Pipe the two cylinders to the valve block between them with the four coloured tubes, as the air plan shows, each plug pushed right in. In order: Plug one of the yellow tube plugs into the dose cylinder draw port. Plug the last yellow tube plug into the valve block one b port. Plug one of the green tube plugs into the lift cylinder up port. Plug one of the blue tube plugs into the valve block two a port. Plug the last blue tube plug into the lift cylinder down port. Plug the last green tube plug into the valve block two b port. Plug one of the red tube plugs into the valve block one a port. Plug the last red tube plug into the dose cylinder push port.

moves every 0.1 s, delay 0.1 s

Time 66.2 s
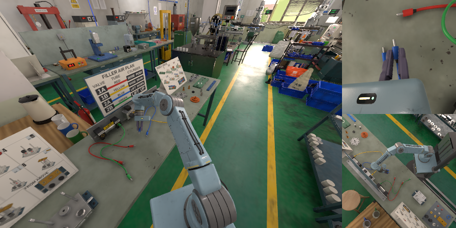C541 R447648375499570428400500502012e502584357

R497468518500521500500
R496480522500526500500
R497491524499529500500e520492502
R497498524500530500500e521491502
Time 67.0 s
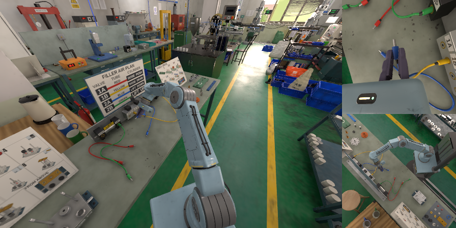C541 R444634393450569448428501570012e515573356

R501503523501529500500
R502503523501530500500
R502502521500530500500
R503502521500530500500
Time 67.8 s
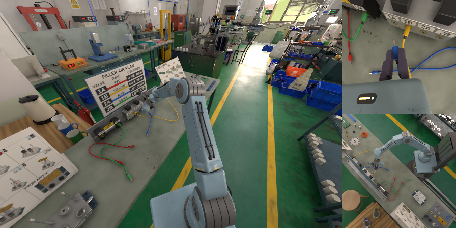C541 R446635412428569507510500599012e519559347

R503508519501527500500
R500514517501523499500e492503500
R496522514500515499500
R492526510500508500500
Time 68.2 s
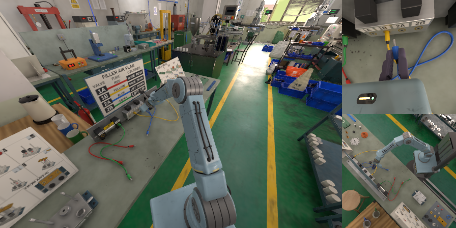C541 R447639420437569534548500588012e516557345

R492523506
R495516504
R497509502
hold
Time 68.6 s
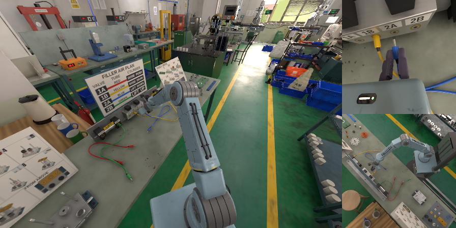C541 R444648423439569539554500584012e514564350

R500501500
hold
hold
hold
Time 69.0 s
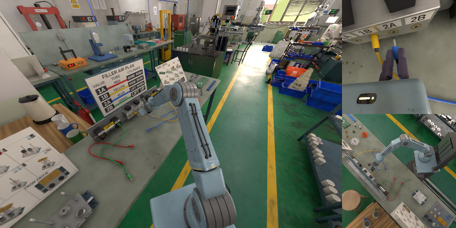C541 R444649424439569539554500584012e514565351

hold
R499499501
R497499503
R496499504
R496500504
R496499504
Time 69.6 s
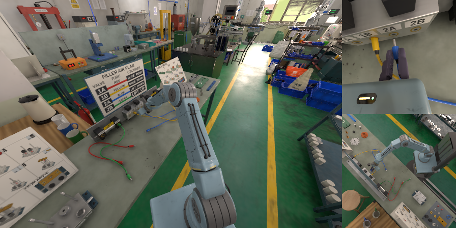C541 R443649425439569539554500584012e513565350

R495500503
R495500503
R495500503
R495500503
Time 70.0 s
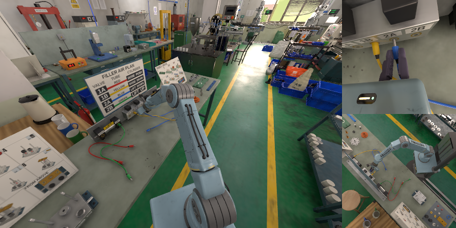C541 R441649426439569539554500584012e510566350

R494500503
R494500503
R493500504
R493500504
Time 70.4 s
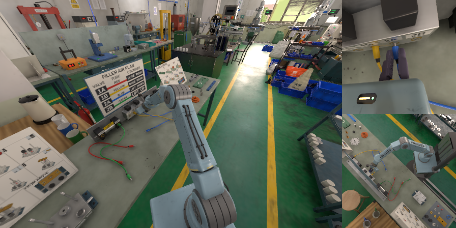C541 R439649427439570539554500584012e507567350

R491500505
R490500506
R489500507
R499501501500500500500
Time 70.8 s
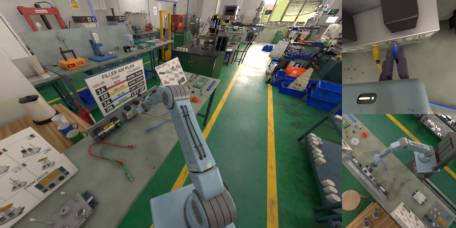C541 R438649428440570538553500585012e505568350

R499501500501501501500
hold
hold
hold
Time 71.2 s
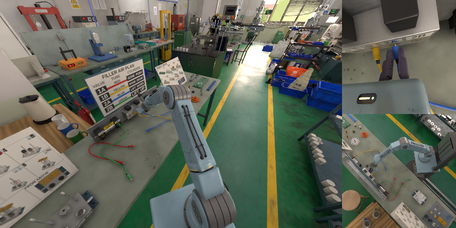C541 R439649428440570539554500584012e507567350

hold
R497500501
R496500502
R494500503
R492500504
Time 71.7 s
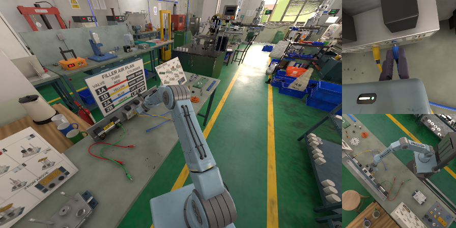C541 R439649428440570538554500584012e506567350

R490500506
R488501507
R487501508
hold
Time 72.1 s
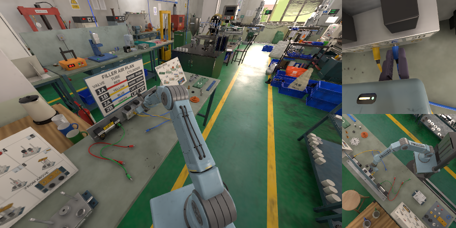C541 R438649428440571537553500585012e504568350

R498502501500500500500
R498501501501501501500
hold
R497501501
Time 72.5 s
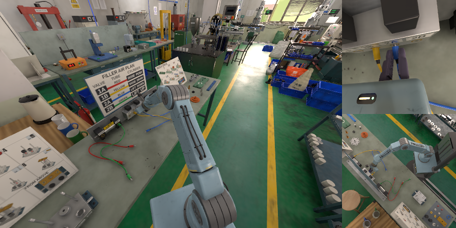C541 R439649428440570538554500584012e506567350

hold
hold
hold
R498501500501501502500
R499502499502502504500
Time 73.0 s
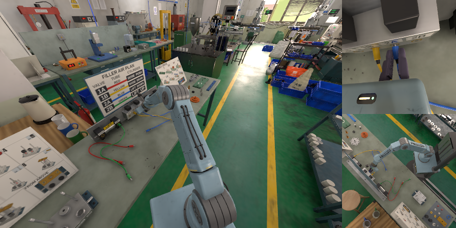C541 R439649428440570539554500584012e506567350

R500501499502501503500
R498501500501500502500
R496501501
R494500502500500500500
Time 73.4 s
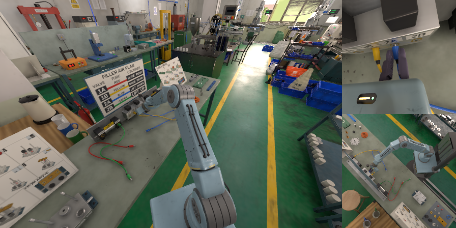C541 R439649428438566541555500583012e511568352

R492500504
R490500505
R490501505
R491501504
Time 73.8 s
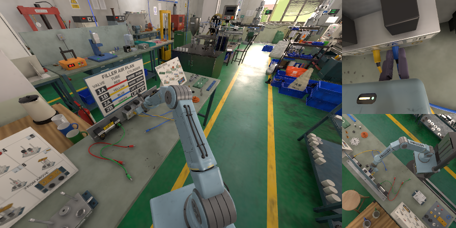C541 R437649428438567541555500583012e509569352

hold
hold
R496501502
R499501499
R500501499
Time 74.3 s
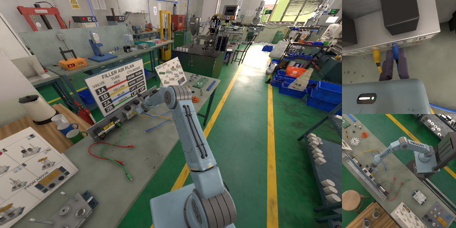C541 R437649428438567541555500583012e508568352

hold
hold
R500501498
R501501498
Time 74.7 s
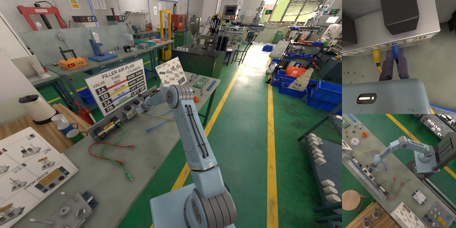C541 R438649428438566542556500583012e510568352

hold
hold
R500500500500500500500
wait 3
R500500500500500500514
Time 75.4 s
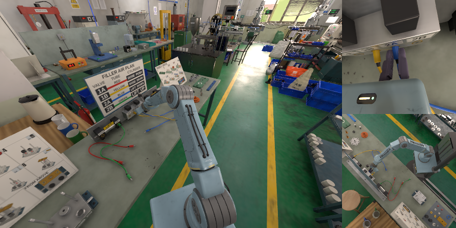C541 R438649428438566542556500583012e511569352

hold
hold
hold
R502498499
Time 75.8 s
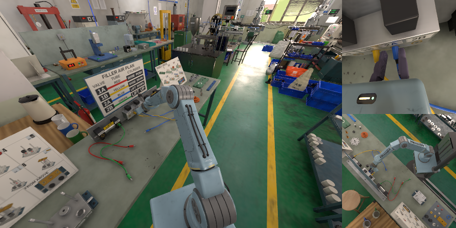C541 R438649428438566542556500583026e510569352

R506492497500499500500
R511483494
R516473490
R517469487499497500500
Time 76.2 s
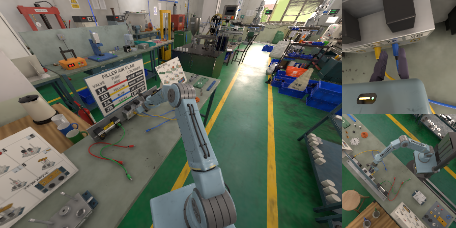C541 R440645427438566542555500583026e513565350

R516475483500492500500
R514486479500485501500
R513496476500479501500
R513501473500474502500
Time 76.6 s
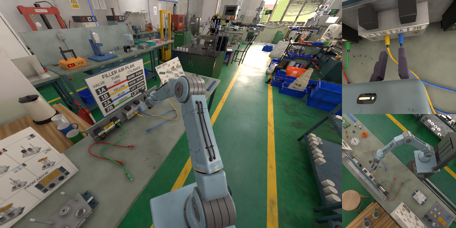C541 R447635420433566534545500589026e520556345

R512504472500472502500
R513504471500471502500
R513504470500471502500
R514504471500471502500
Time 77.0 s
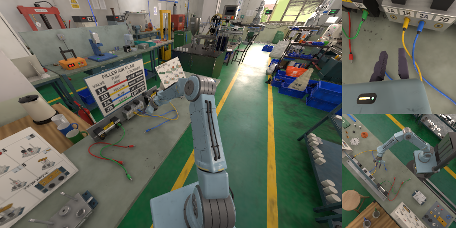C541 R453635407423564505506500600026e530557347

R514504472499471502500e513513511
R513505472499471502500
R512509474499474502500
R509515479499479501500
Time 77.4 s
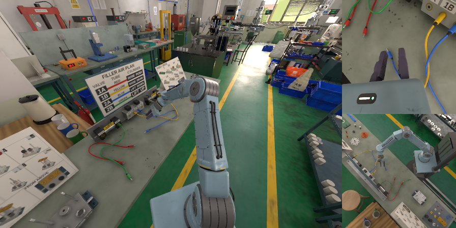C541 R459637395426561472465500594026e535561351

R507522487499487501500
R504525493499493501500
R501521497
R500514500
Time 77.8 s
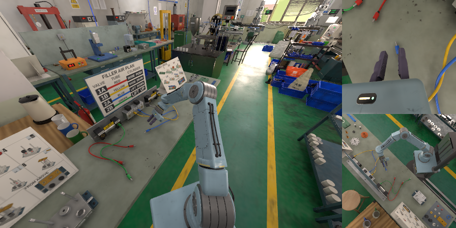C541 R462645388433560456446500584026e535568355

R500508500
hold
hold
hold
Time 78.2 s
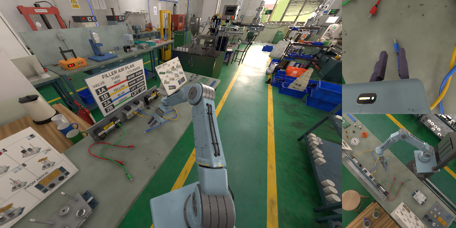C541 R462650388433560456445500584026e535570357

R496506497500497499500
R492512493500494499500
R490517493500494500500
R493518494501495500500
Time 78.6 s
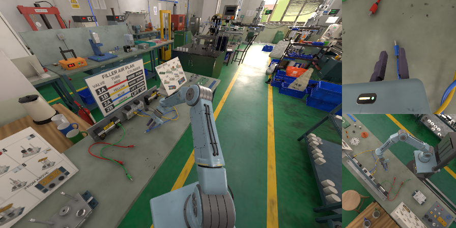C541 R459653386436560452440501580026e533572358

R496517495
R498514497
R500510498
R500507499
